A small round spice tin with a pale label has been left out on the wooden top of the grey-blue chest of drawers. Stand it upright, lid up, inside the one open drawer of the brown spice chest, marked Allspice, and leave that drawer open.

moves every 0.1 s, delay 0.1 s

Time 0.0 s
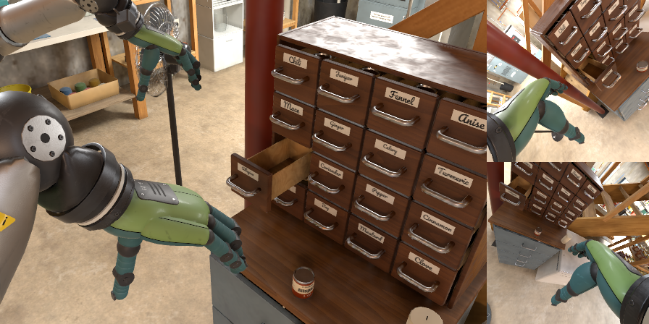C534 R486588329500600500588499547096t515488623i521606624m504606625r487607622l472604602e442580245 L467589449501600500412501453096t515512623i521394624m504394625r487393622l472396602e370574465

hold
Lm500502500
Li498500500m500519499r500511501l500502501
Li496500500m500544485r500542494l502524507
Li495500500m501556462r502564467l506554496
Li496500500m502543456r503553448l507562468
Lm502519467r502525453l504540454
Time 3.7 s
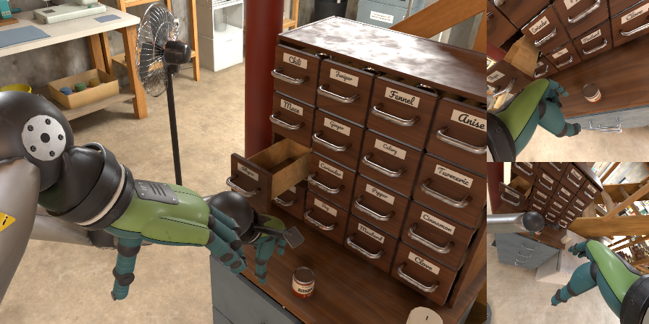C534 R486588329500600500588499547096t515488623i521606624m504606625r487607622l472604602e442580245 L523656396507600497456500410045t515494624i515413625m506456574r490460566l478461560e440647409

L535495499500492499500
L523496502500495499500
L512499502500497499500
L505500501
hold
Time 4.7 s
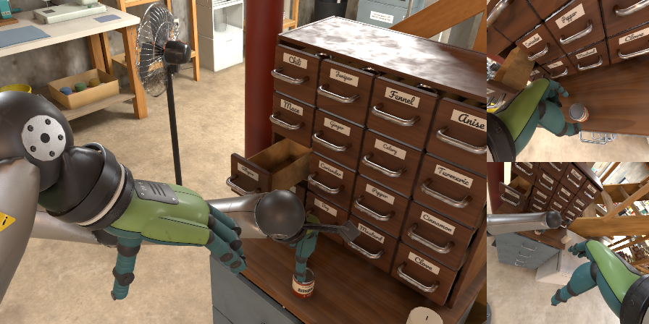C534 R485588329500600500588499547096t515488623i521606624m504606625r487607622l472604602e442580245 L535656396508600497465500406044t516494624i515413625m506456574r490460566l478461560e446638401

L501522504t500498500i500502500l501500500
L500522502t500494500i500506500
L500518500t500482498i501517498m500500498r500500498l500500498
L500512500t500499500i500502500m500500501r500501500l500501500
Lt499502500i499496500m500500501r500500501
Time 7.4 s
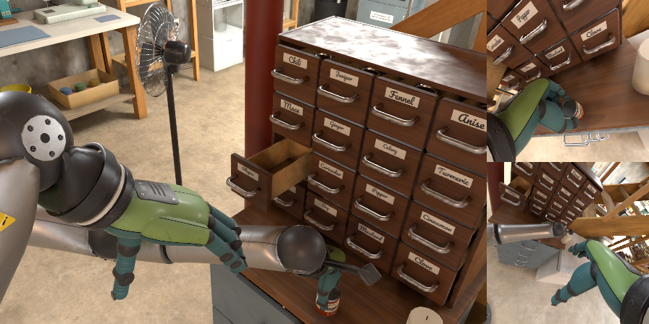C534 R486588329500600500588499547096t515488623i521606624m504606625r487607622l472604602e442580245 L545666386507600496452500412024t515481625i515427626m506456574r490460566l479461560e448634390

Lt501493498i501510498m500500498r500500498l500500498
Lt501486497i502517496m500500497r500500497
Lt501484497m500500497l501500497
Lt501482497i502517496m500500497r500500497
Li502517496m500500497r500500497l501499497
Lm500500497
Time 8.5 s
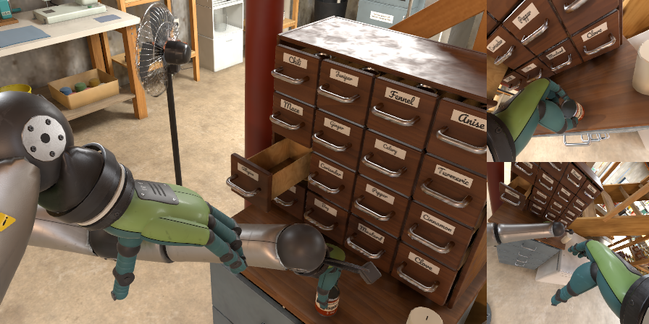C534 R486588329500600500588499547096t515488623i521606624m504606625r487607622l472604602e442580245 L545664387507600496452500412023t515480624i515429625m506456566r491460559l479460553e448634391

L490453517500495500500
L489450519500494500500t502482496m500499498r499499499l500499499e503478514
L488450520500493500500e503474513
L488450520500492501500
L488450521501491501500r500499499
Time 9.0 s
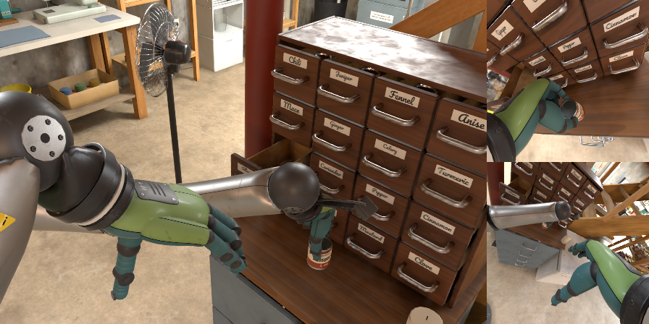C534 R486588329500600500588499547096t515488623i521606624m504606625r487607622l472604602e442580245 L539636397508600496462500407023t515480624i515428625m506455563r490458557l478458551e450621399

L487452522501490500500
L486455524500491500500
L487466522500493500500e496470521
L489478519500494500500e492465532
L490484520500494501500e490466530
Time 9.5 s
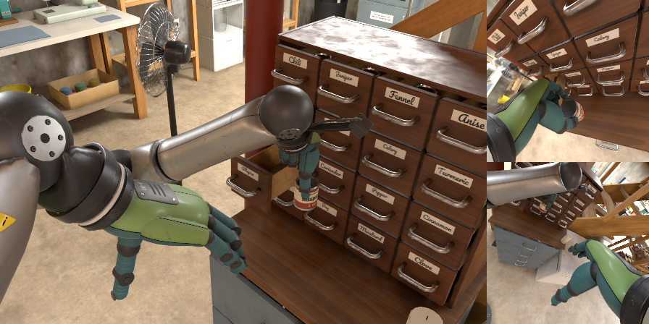C534 R486588329500600500588499547096t515488623i521606624m504606625r487607622l472604602e442580245 L532614409509600498478500403023t515480624i515428625m506455562r490458556l478458551e449605408

L489484521500495501500e489470525
L484484529500493500500e485472531
L478486540500491500500e479474538
L475494546499492500500e477482540
L476501546499493500500e476491538
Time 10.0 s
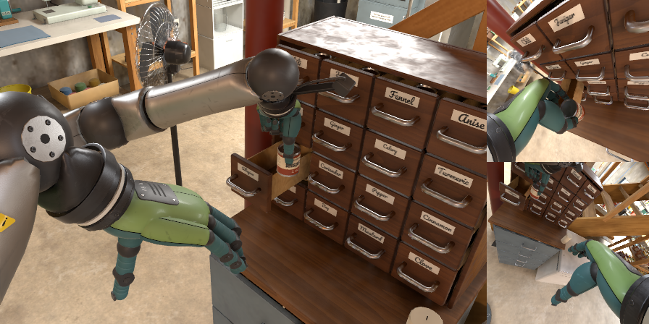C534 R485588329500600500588499547096t515488623i521606624m504606625r487607622l472604602e442580245 L522606425509600500491500400023t515480624i515428625m506455562r490458556l478458551e439591426

L480505538500494500500e480496530
L486506526500496501500e486500520
L492504515
L497502507
hold
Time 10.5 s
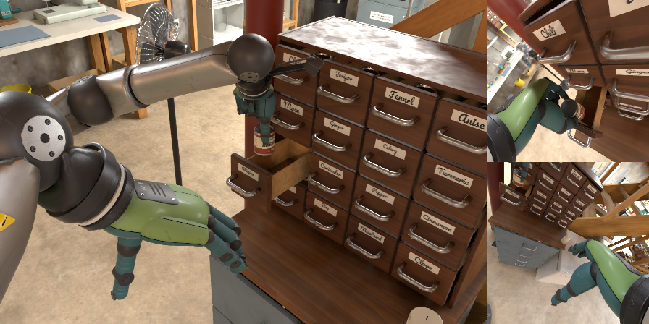C534 R486588329500600500588499547096t515488623i521606624m504606625r487607622l472604602e442580245 L514608441509600500499500400023t515480624i515428625m506455562r490458556l478458551e433591436

hold
hold
L501507502
L503514504500499500500
L504519505
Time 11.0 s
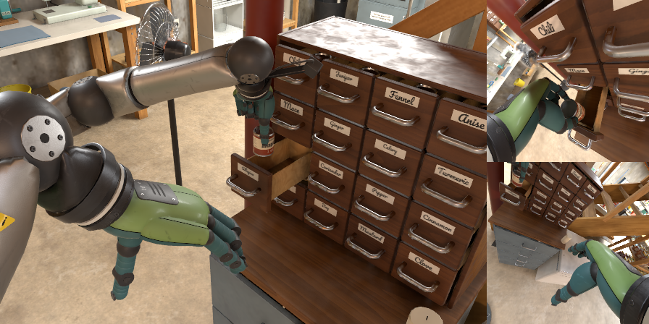C534 R486588329500600500588499547096t515488623i521606624m504606625r487607622l472604602e442580245 L515612442508600500499500400023t515480624i515428625m506455562r490458556l478458551e433592437

L504522505
L503524504500499499500
L503525503500497500500
L503525502
L503524501500499500500
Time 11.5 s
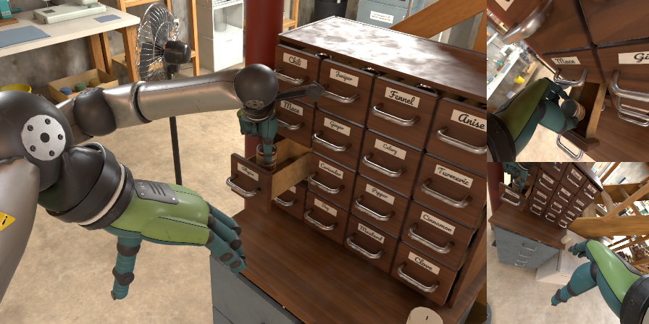C534 R486588329500600500588499547096t515488623i521606624m504606625r487607622l472604602e442580245 L517625444508600500502500400023t515480624i515428625m506455562r490458556l478458551e433599438

L503521502500501499500
L503517502500503500500e497505505
L502513503500503500500
L501509501499502500500
L500505500
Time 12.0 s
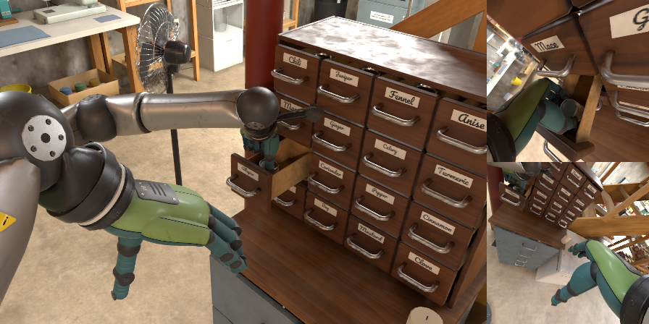C534 R486588329500600500588499547096t515488623i521606624m504606625r487607622l472604602e442580245 L518633445509600500499500400023t515480624i515428625m506455562r490458556l478458551e432603440

hold
Lt500483497i502518496r500499499
hold
Lt500487497i501514497
Lt500496499i500505499r500501500
Lt500501500i500499500
hold
Lt501501500i501498500
Lt500502500i500498500
Lt500504500i500495500m500500502r500500502l500501501
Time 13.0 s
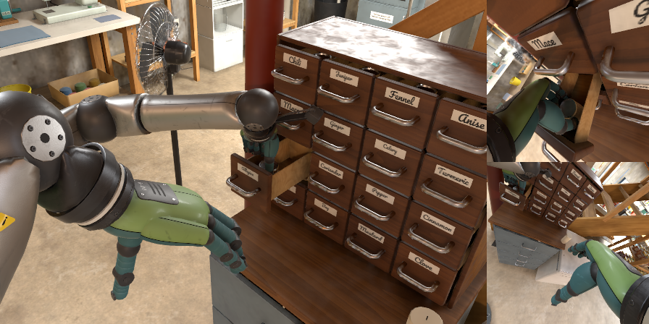C534 R486588329500600500588499547096t515488623i521606624m504606625r487607622l472604602e442580245 L518634445509600499499499400027t515483624i515425625m506455562r490458556l478458551e432603440

Lm500501506r500500504l500501504
Lt500502500m500502507r500501507l500501503
Lm500501507l501501506
L500499500m500500506r500500504
L499493499501498500500r500500502
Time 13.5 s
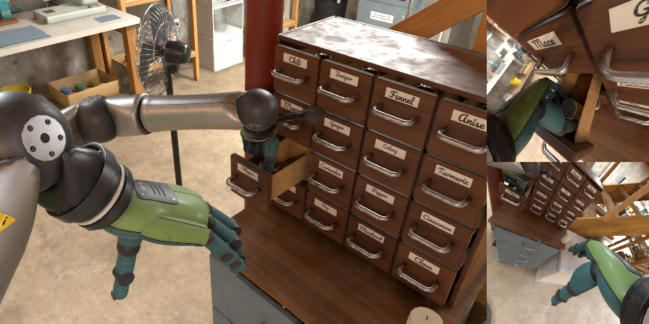C534 R486588329500600500588499547096t515488623i521606624m504606625r487607622l472604602e442580245 L518634445509600499499499400031t515486624i515421625m506457570r490459563l479460556e432603440

L498486498501497500500m500500503r500500502l500500502
L497479498500497500500
L497476498m500500501l500501501
L497474499500501500500r500501501
L497473498500503500500
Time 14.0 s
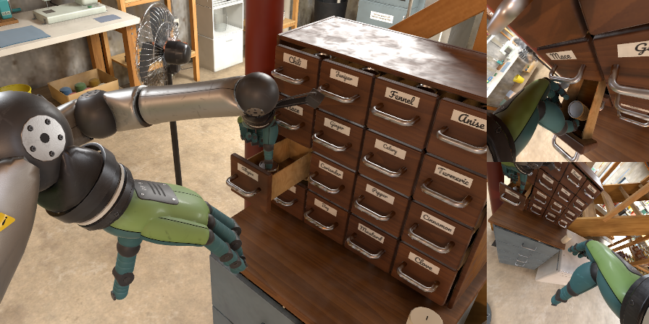C534 R486588329500600500588499547096t515488623i521606624m504606625r487607622l472604602e442580245 L517624444509600500502500400032t515486624i515422625m506457574r490459565l479461559e433599438

L496471497
L494470494e499483497
L487470487500501501500e494476501
L480471480e486465504
L476475477e482461504
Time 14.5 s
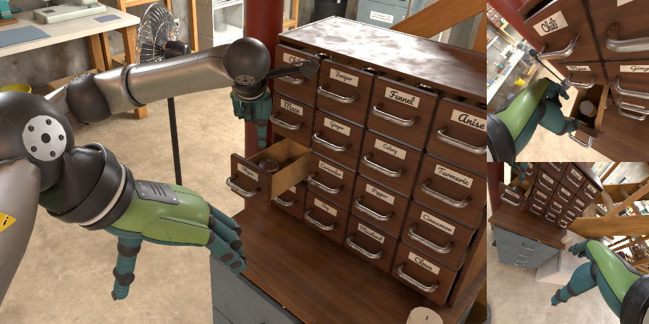C534 R486588329500600500588500547096t515488623i521606624m504606625r487607622l472604602e442580245 L511606438509600500499500400032t515486624i515421625m506457574r490460566l479461559e430586438

L476480477e482464503
L480485481e485471501
L485489486e489479499
L492494492e494489499
L497498497
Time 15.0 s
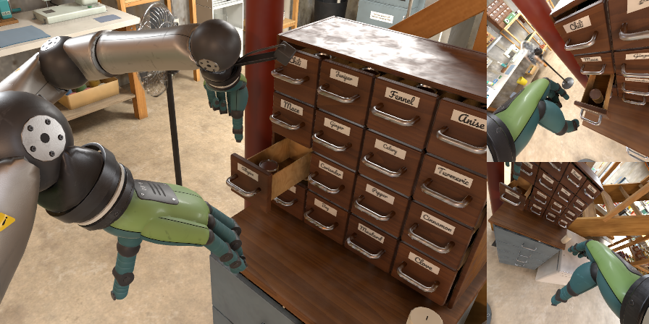C534 R485588329500600500588499547096t515488623i521606624m504606625r487607622l472604602e442580245 L501599429509600500499500400032t515486624i515421625m506457574r490460566l479461559e422573439

hold
hold
hold
hold
hold
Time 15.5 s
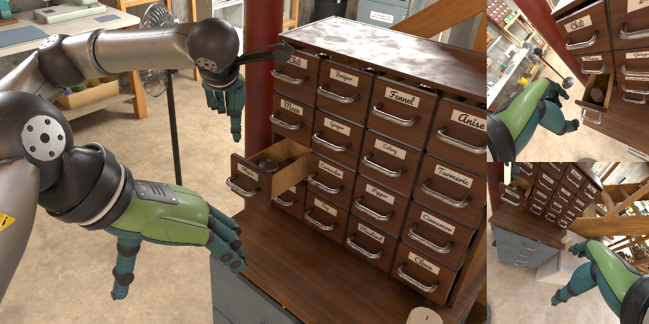C534 R486588329500600500588499547096t515488623i521606624m504606625r487607622l472604602e442580245 L501599429509600500499500400032t515486624i515421625m506457574r490460566l479461559e422572439

hold
hold
hold
hold
hold
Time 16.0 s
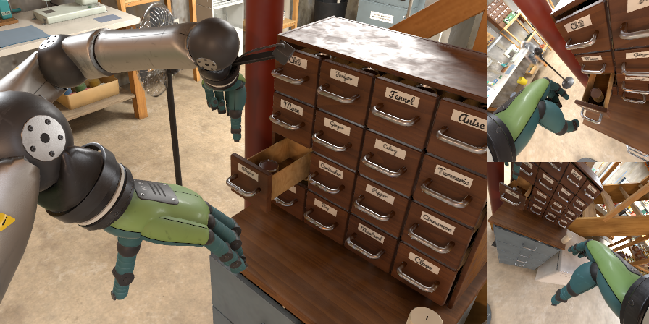C534 R486588329500600500588499547096t515488623i521606624m504606625r487607622l472604602e442580245 L501599429509600500499500400032t515486624i515421625m506457574r490460566l479461559e422573439

done
